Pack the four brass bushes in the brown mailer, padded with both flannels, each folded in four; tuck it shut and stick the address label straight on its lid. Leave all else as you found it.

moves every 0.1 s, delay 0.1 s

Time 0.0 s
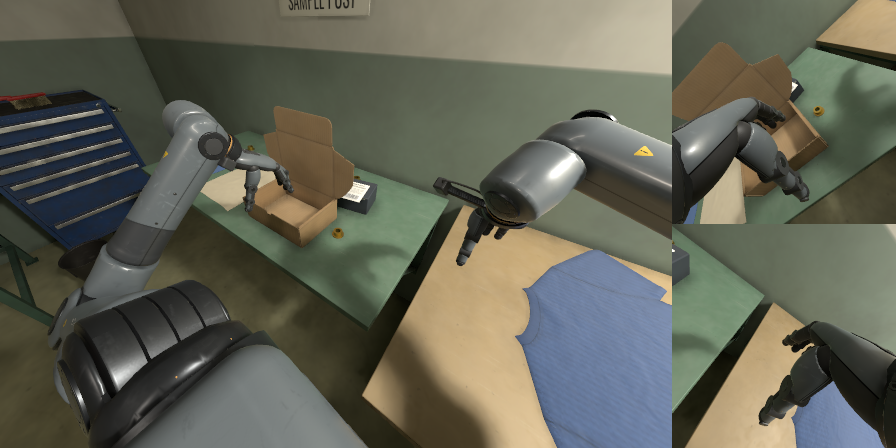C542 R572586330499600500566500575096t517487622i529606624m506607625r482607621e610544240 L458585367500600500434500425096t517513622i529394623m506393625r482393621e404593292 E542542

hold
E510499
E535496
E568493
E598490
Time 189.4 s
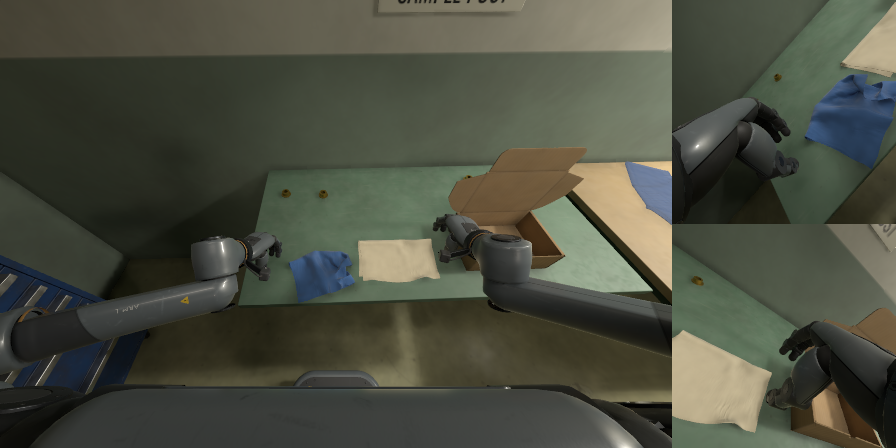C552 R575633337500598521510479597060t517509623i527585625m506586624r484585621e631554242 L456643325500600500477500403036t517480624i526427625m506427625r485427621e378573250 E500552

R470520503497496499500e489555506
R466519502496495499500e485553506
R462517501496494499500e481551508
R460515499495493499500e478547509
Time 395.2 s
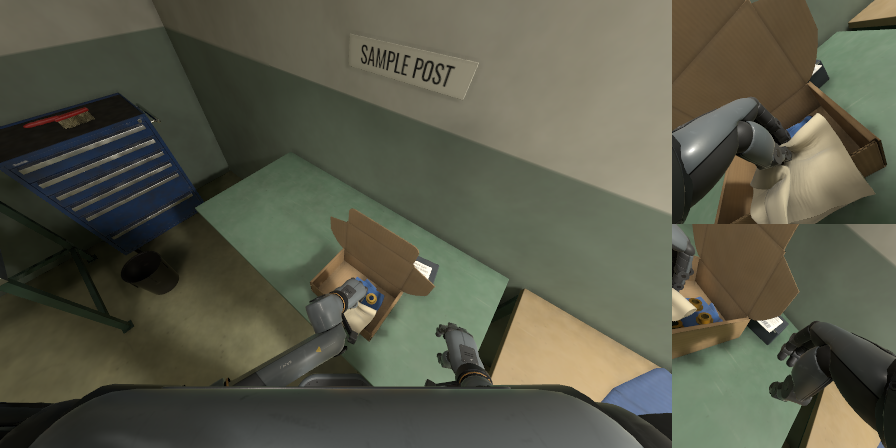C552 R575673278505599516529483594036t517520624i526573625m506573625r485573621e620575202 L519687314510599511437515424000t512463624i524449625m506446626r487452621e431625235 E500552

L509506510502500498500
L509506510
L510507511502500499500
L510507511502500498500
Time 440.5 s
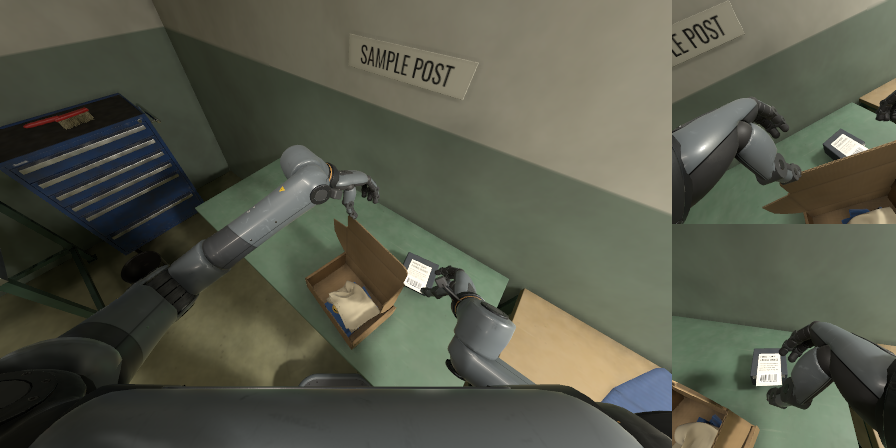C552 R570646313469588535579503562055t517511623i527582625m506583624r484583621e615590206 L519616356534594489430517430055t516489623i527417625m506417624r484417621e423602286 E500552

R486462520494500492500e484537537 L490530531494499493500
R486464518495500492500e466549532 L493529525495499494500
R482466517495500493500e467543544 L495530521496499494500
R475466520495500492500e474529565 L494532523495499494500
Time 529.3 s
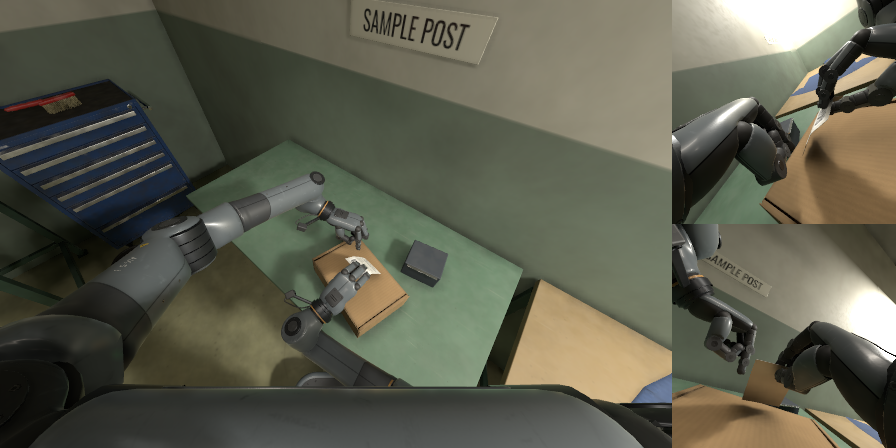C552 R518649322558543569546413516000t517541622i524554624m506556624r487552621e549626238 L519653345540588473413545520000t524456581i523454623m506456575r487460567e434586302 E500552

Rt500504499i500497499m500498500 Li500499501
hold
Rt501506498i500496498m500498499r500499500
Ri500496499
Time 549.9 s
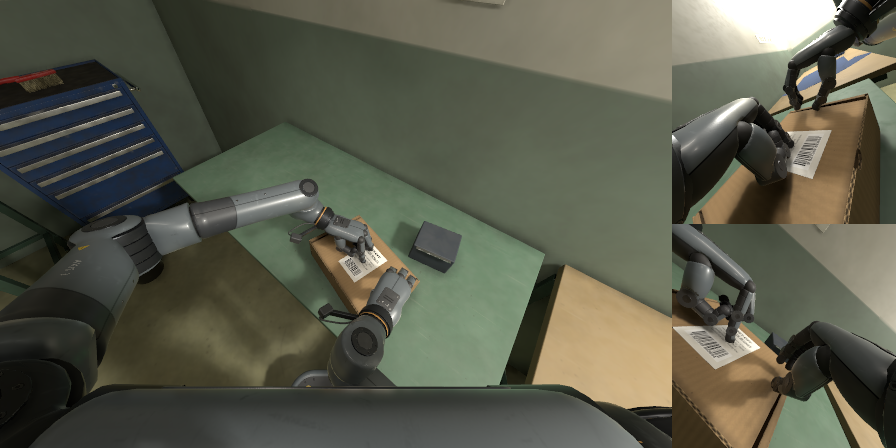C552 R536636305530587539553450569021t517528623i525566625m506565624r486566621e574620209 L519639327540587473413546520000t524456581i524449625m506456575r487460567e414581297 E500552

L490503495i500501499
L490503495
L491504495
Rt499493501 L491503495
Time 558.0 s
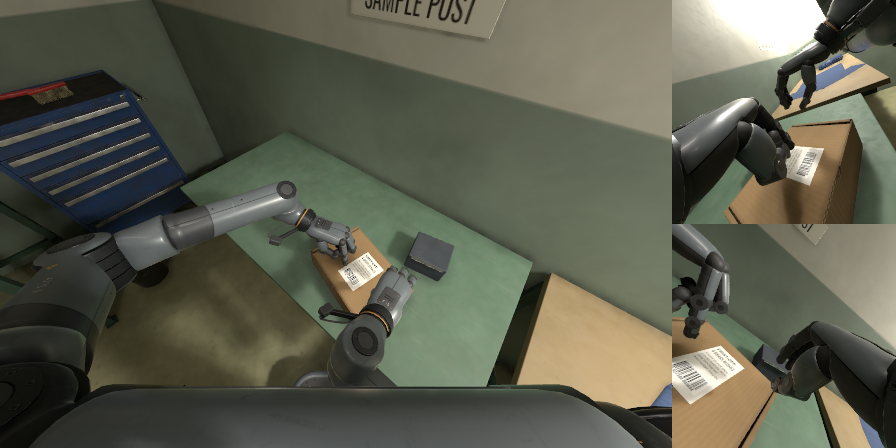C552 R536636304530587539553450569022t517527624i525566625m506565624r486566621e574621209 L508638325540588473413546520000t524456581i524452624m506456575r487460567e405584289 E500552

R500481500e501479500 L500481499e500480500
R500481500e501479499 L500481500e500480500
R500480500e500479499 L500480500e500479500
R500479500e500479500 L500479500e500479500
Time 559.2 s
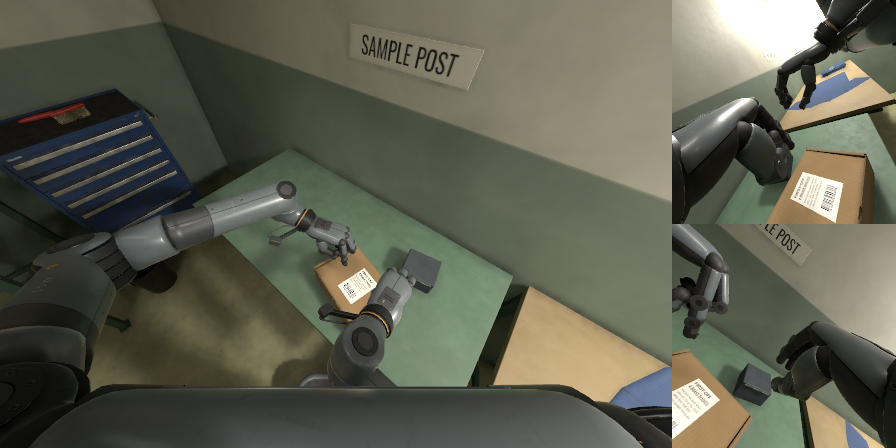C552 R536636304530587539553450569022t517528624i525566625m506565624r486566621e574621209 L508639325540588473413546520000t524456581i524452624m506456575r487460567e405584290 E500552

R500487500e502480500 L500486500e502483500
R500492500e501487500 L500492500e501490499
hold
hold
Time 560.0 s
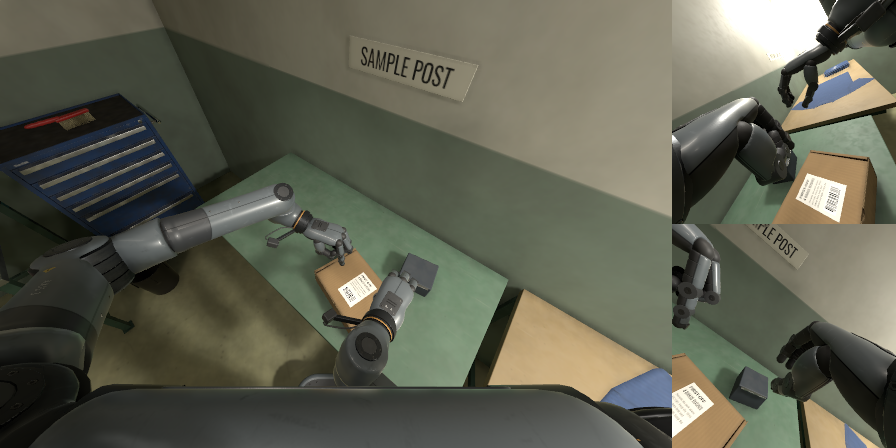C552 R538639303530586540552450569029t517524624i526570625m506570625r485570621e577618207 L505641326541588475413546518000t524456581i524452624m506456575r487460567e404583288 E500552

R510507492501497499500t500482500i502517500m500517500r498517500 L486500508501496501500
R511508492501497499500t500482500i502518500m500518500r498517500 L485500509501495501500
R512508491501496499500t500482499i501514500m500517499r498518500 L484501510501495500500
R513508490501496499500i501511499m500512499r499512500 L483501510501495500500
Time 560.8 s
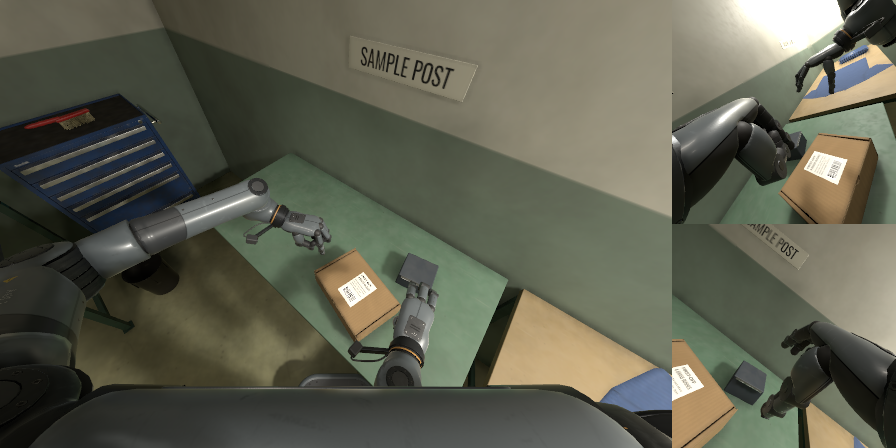C552 R549646295526585546543447573090t517493623i528600625m506600624r483600621e595606201 L490641335542589484410544506000t524456581i524452624m506456575r487460567e397580283 E500552

R514510489501496499500 L481500511501495501500
R513509490501496499500 L482500510501495501500
R513509490501496499500 L484501510501495500500
R512508490501496499500 L485500509501496500500
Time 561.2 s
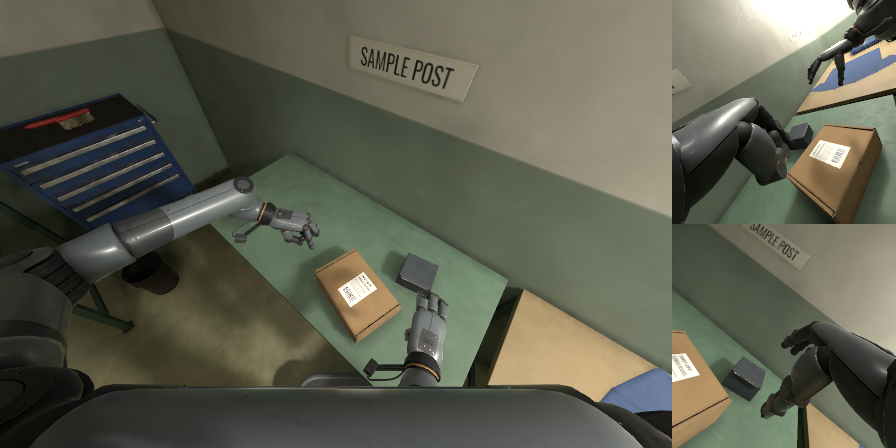C552 R555650290524583550537445575090t517494624i528600625m506600624r483600621e604598199 L482642339543590489410543499000t524456581i524452624m506456575r487460567e394579280 E500552

R511507491501497500500 L486500508501496501500
R509507492501498500500 L487501508501496501500e495494497
R508506493501498499500 L488501507501497500500
R508505494501498499500 L489500506501497500500
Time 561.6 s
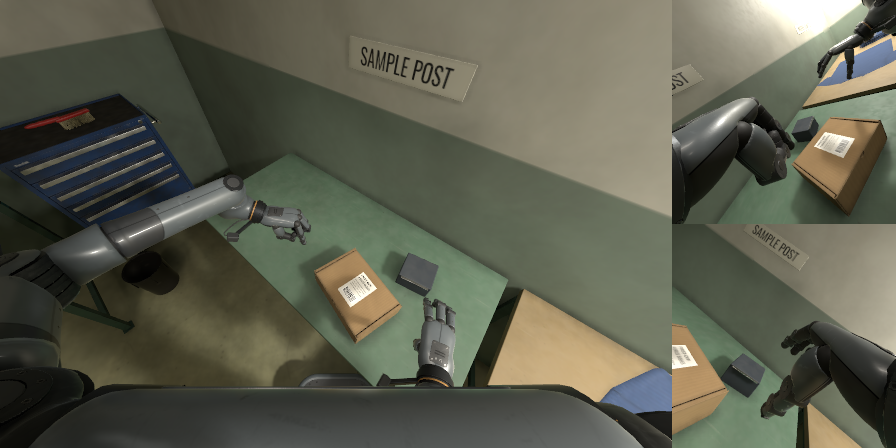C552 R559653287522582552533443575090t517494624i528600625m506600624r483600621e609592199 L476642343543590493410542495000t524456581i524452624m506456575r487460567e392578278 E500552

R505504497500498500500 L493500504
hold
hold
R500499500
hold
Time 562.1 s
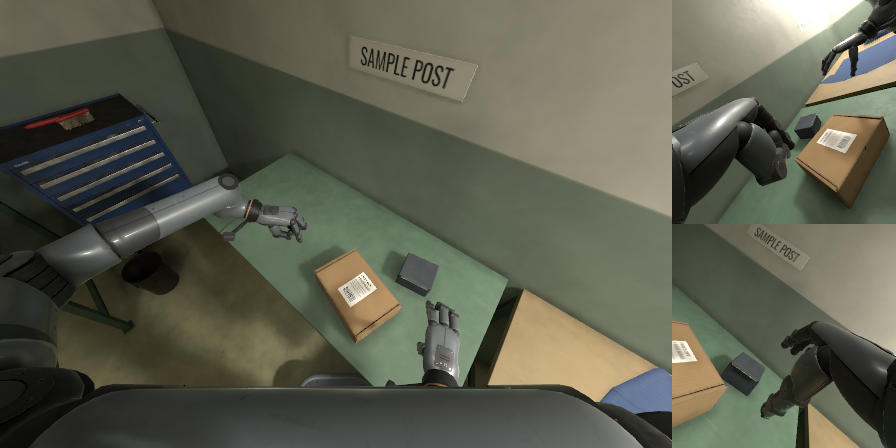C552 R561654285521582553532443576090t517494624i528600625m506600624r483600621e611590200 L474642345543590494410542493000t524456581i524452624m506456575r487460567e391578277 E500552

Lt499499505i501492503m500500504r500500501
Lt497508529i502477505m500496521r500501513
Lt495533542i504457503m500473542r500489538
Lt494552535i505451498m500448544r497453552
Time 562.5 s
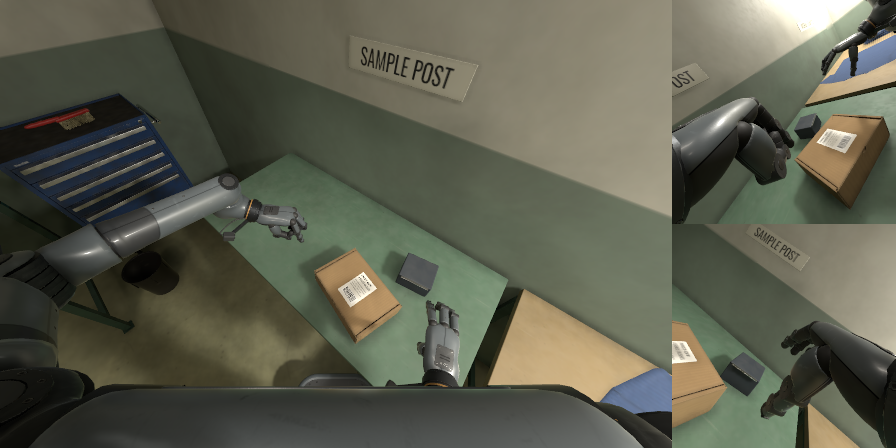C552 R561654285521582553532443576090t517494624i528600625m506600624r483600621e611589200 L474642345543590494410542493000t523456589i524445626m506456582r487461570e391578277 E500552

Lt496548515m500448528r495436539
Lt498526501m500465508r496452517
Lt499512497i501492497m500483499r498479501
Lm500490499r499489498
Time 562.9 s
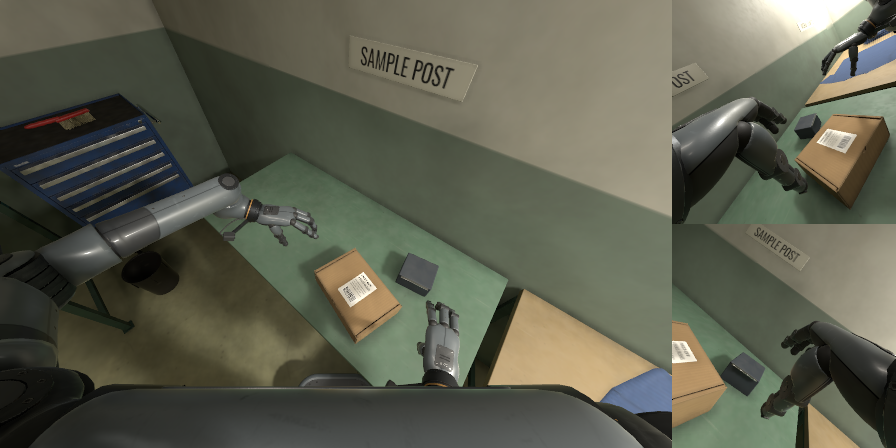C552 R561654285521582553532443576090t517494624i528600625m506600624r483600621e611589200 L474642345543590494410542493091t517508623i529398625m506403626r483405623e391578277 E500552

Li500497499r499491498
hold
hold
hold
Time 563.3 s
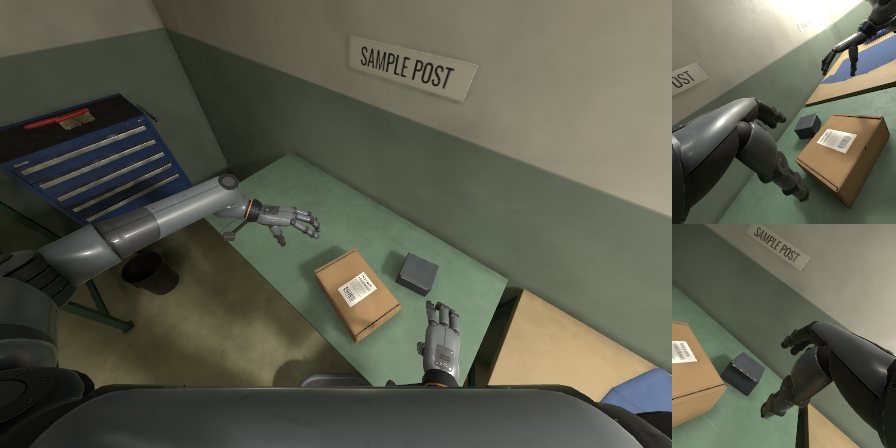C552 R561654285521582553532443576090t517494624i528600625m506600624r483600621e611589200 L474642345543590494410542493096t517513622i529395624m506393625r482394621e391578277 E500552

hold
hold
hold
hold
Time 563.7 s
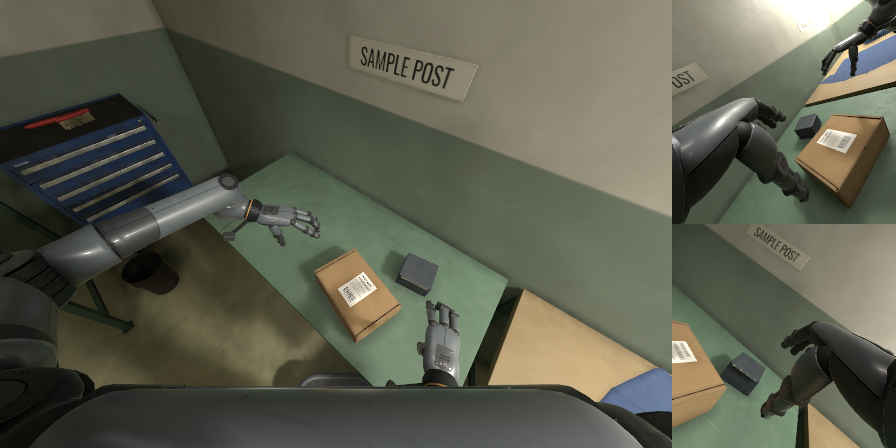C552 R561654285521582553532443576090t517494624i528600625m506600624r483600621e611589200 L474642345543590494410542493096t516513622i529394624m506393625r482393621e391578277 E500552

hold
hold
hold
hold
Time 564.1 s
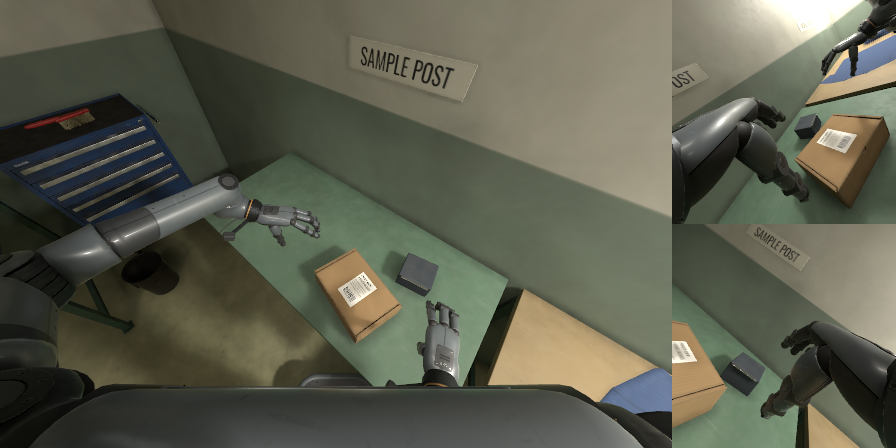C552 R561654285521582553532443576090t517494624i528600625m506600624r483600621e611589200 L474642345543590494410542493096t516513622i529394624m506393625r482393621e391578277 E500552

done
